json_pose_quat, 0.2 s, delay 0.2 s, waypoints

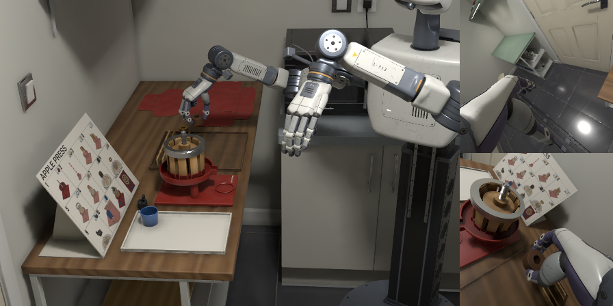R 260 -689 188, 0 0 -100, 87 -50 0, 36, tips 15 21 124, 23 72 125, 6 73 125, -10 43 56, -22 42 51. L 621 -71 417, 0 0 -100, -100 0 0, 96, tips 15 12 123, 21 -106 124, 4 -106 125, -13 -107 122, -28 -104 102. Base. Camera 1753 583 1059, -71 -54 -46, -59 81 -4
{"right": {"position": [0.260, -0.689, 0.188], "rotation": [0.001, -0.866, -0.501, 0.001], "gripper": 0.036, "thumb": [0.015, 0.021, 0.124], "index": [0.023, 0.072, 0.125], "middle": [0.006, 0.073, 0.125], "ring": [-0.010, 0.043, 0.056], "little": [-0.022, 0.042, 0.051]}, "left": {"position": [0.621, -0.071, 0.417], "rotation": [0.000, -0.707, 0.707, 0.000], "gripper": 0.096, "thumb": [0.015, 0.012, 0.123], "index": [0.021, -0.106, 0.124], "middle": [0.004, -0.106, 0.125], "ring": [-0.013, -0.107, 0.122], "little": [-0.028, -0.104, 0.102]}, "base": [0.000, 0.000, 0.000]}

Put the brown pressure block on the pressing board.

{"right": {"position": [0.382, -0.631, 0.257], "rotation": [-0.002, -0.866, -0.501, -0.002], "gripper": 0.022, "thumb": [0.017, 0.038, 0.121], "index": [0.022, 0.064, 0.124], "middle": [0.006, 0.066, 0.123], "ring": [-0.010, 0.041, 0.057]}, "left": {"position": [0.620, -0.071, 0.417]}}
